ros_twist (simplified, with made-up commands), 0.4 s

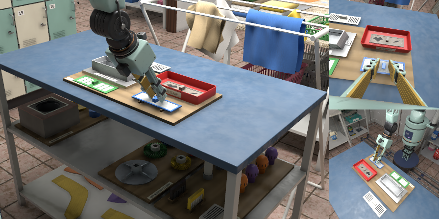R 789 76 55, 56 0 -83, 0 -100 0, 36. Camera -170 -772 645, 68 57 -45, 65 -76 0

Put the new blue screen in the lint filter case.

twist: {linear: {x: 0.000, y: 0.000, z: 0.000}, angular: {x: 0.00, y: 0.00, z: 0.00}}
gripper: {position: 0.000}
